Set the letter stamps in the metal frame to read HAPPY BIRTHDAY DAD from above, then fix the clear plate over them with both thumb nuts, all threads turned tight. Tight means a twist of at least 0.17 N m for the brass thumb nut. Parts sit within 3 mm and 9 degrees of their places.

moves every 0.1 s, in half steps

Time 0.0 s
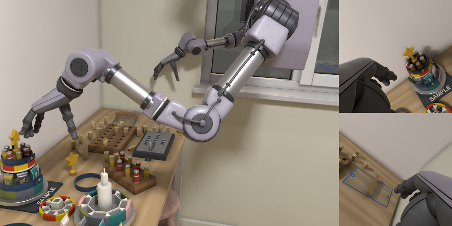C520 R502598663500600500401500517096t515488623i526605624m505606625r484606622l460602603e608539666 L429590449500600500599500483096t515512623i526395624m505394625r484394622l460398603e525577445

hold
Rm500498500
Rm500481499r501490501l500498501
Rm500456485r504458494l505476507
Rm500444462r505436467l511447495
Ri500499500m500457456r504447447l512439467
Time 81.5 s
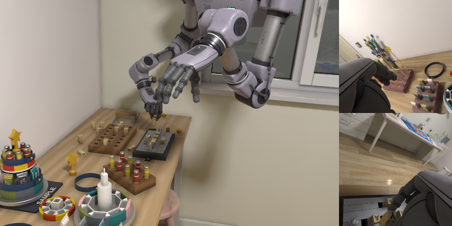C520 R492628592502600498568497427004t514533624i521559625m505545563r488542556l472540551e528546655 L510558440486599490580517557096t515512623i526395624m505394625r484394622l460398603e573569504

R537522516501440496500
R513540504501456498500
R504550501502474499500
R502540501502488499500
R500526500
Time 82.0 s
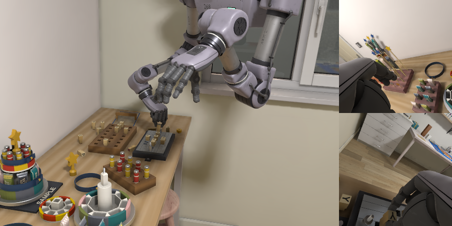C520 R496637593504600499586496450004t514533624i521559625m505545563r488542556l472540551e533557641 L510558440486599490580517557096t515512623i526395624m505394625r484394622l460398603e573569504

R498512501
hold
R500500500
hold
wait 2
R500502500501500498500
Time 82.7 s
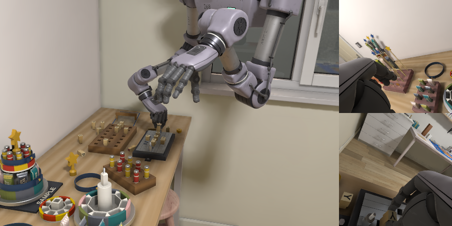C520 R496638593504600500586496450004t514533624i521559625m505545563r488542556l472540551e533557640 L510558440486599490580517557096t515512623i526395624m505394625r484394622l460398603e573569504

R498506501500502494500t505515496r500501500
R496510501498502493500
R498512501499500496500
R500512500
R500512500
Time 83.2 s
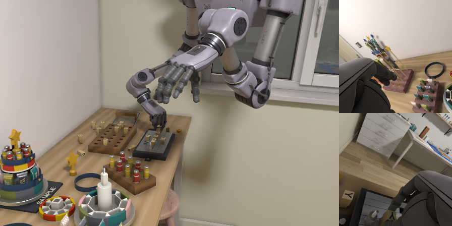C520 R495641593508600499586493449004t516533625i521559625m505545563r488543556l472540551e530559638 L510558440486599490580517557096t515512623i526395624m505394625r484394622l460398603e573569504

R500510500
R500510500
R500512500
R500512500t502515495
R499508502
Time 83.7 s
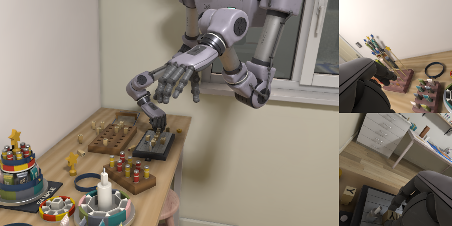C520 R495644593508600499586493449004t516533625i521559625m505545563r488543556l472540551e530560636 L510558440486599490580517557096t515512623i526395624m505394625r484394622l460398603e573569504

R499504502
hold
R500500500
hold
Rt501508498i499492498
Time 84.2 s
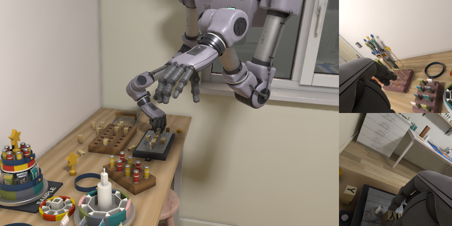C520 R495644593508600499586493449004t515533624i521559625m505545563r488543556l472540551e530560636 L510558440486599490580517557096t515512623i526395624m505394625r484394622l460398603e573569504

R500502500t500501500i500499500
Rt500499500i500501500
R500500500
R500494500t500499500i500501500
R500488500i500501500
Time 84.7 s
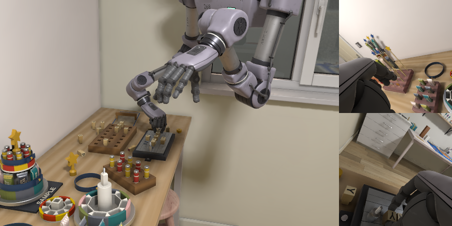C520 R495644593508600499586493449007t515531625i522561626m505545563r488543556l472540551e530560636 L510558440486599490580517557096t515512623i526395624m505394625r484394622l460398603e573569504

R500474500t500496500i500503500
R500456500
R504450507t500498500m500499502r500499502l500499502
R512458522500498500500m500499506r500499505l500499504
R523476541499496502500r500499505l501498505
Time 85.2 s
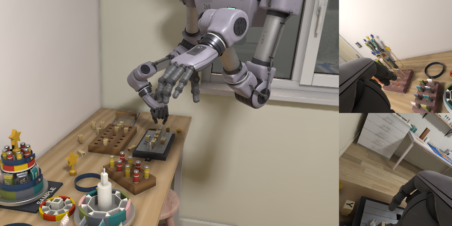C520 R497633596507600499586494450011t514528625i522564626m505544567r488542559l473539554e531554645 L510558440486599490580517557096t515512623i526395624m505394625r484394622l460398603e573569503

R532498558499494502500m500500506r500499505l500498505
R535518563499494502500m500500506r500499505l500499504
R529532557499494502500r500499504l500500503
R520534537499496502500r500499503
R509526517m500500501
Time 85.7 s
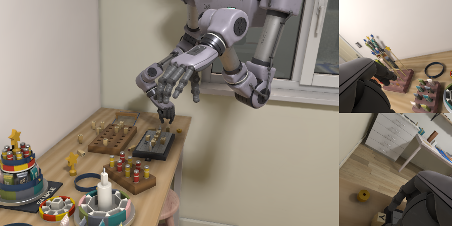C520 R504639610505600499589495454011t515528625i522564626m505544574r489540565l473538559e533547654 L510558440486599490580517557096t515512623i526395624m505394625r484394622l460398603e573569503

R503514505
hold
R500500500
hold
hold
R506508500t500498500i500502500
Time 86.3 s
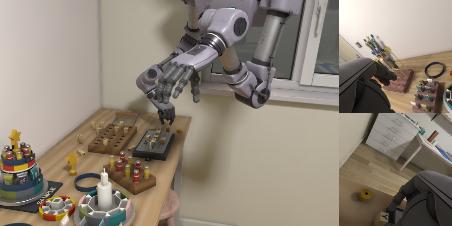C520 R504640610505600499589495454011t515528625i522564626m505544574r489540566l473538559e534547653 L510558440486599490580517557096t515512623i526395624m505394625r484394622l460398603e573569504

R512516502500498500500
R512520502
R506520502
R500516500
R498510499
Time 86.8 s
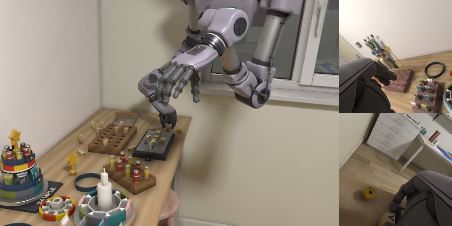C520 R506645610505600499589495455014t514526625i522566626m505544574r489540566l473538559e536550650 L510558440486599490580517557096t515512623i526395624m505394625r484394622l460398603e573569504

hold
hold
hold
R500502500t501506500i500495500
R500504500t501507500i500494500
Ri499494500
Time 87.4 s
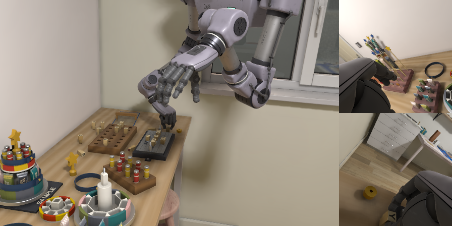C520 R506646611505600499589495455007t515531625i522561626m505544574r489540566l473538559e536550649 L510558440486599490580517557096t515512623i526395624m505394625r484394622l460398603e573569504

Rt500506500i499494500
Rt500503499i500496499
R500498500t500509497i499491497m500500499r500500499l500500499
R500494500t502514495i499486494m500500497r500500497l500500497
R500484500t502515495i499486494
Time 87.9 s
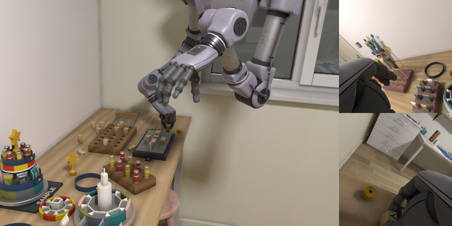C520 R506645610505600499589495455003t514533624i521559626m505544572r489540564l473538557e536550649 L510558440486599490580517557096t515512623i526395624m505394625r484394622l460398603e573569504

R500464500t503516495i499485494m500500497r500500497
R500444500500502500500m500500497r500500497l500500498
R497434497500512500500m500500497l500500498
R492436491500524500500m500500497r500500497l500500498
R481452480500544500500m500500497r500501497l500501498
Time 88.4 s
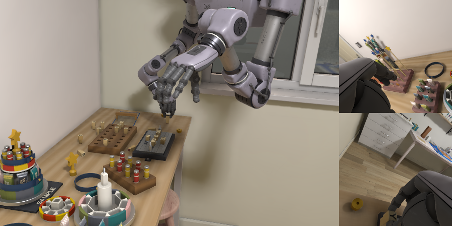C520 R505630609504600499583496444003t514534624i521559626m505544567r489540560l473538554e532539662 L510558440486599490580517557096t515512623i526395624m505394625r484394622l460398603e573569503

R469472465500562500500
R460488454498574499500t504515495m500500497r500501498l500501498
R453498450498580501500
R451502449499582502500m500501497r500501498l500501498
R451502447499582502500
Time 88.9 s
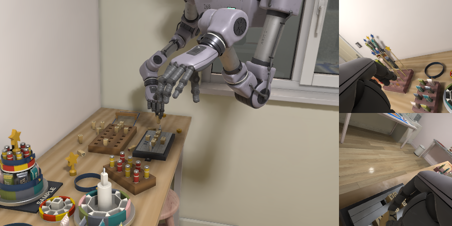C520 R493627596503600497526496403003t514534624i521559626m505544563r488542556l472539552e529533667 L510558440486599490580517557096t515512623i526395624m505394625r484394622l460398603e573569504

R454502451499580502500
R461504457501580502500
R471510470501578502500
R484522483499570504500
R494538494501552504500
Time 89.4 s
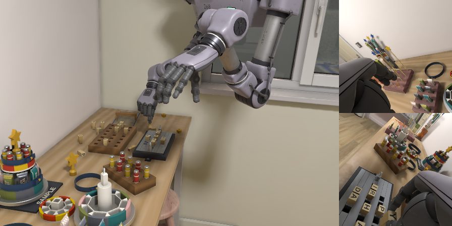C520 R485630588500600496459496409004t514534624i521559626m505545563r488542556l472540551e549541654 L510558440486599490580517557096t515512623i526395624m505394625r484394622l460398603e573569504

R499550498501532502500
R498542499
R499526502502504501500
R499512502
hold
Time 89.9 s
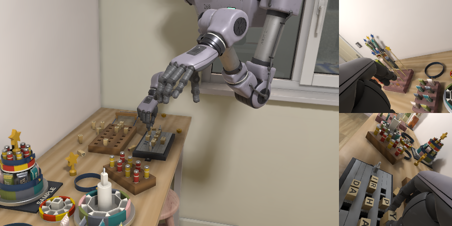C520 R485638588499600497450497413004t514534624i521559626m505545563r488542556l472540551e554546646 L510558440486599490580517557096t515512623i526395624m505394625r484394622l460398603e573569504

hold
Rt505515495r500501500l500501500
R500502500500502500500
R500506500498504499500
R499508502498506499500
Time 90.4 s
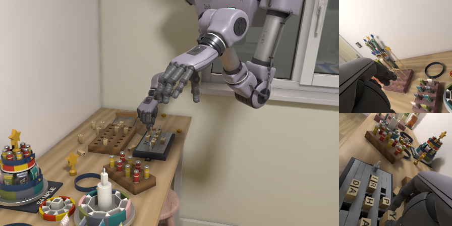C520 R485639588499600496448496414004t515534624i521559626m505545563r488543556l472541551e555547645 L510558440486599490580517557096t515512623i526395624m505394625r484394622l460398603e573569504

R499510502
R500512500
R500512500
R500512500
R500510500
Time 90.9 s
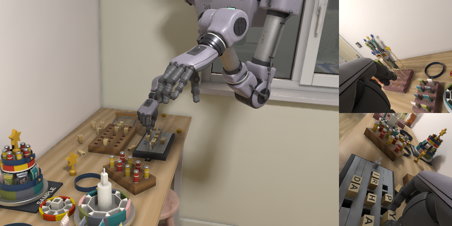C520 R485642588499600496447496415004t515534624i521559626m505545563r488543556l472541551e554548644 L510558440486599490580517557096t515512623i526395624m505394625r484394622l460398603e573569504

R500510500
R500512500
R500512500
hold
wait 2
R500502500t501508498i499492497
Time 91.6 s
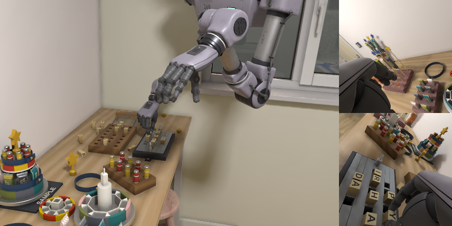C520 R485644588499600496447496415004t515534624i522559626m505545563r488543556l472541551e554549643 L510558440486599490580517557096t515512623i526395624m505394625r484394622l460398603e573569504

Rt499500500i500499500
Rt500499500i500501500
R500498500
R500492500t501500500i500501500
R499484502t501499500i500501500
